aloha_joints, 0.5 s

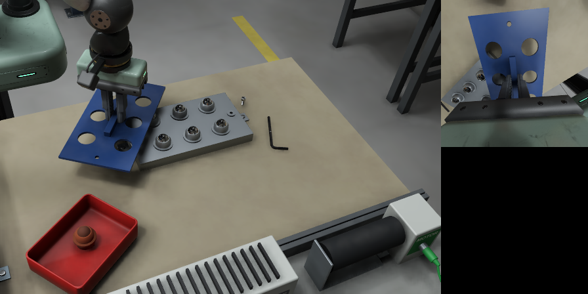R joints 9 30 49 110 -28 53 -90, 445 235 83, 0 0 -100, -59 -81 0, 12. Torso joints 481. Camera 1154 51 751, -60 36 -71, 42 90 9
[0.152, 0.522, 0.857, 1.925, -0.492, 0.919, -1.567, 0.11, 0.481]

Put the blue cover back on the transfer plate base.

[-0.249, 0.634, 0.636, 1.644, -0.430, 1.009, -0.788, 0.00, 0.481]
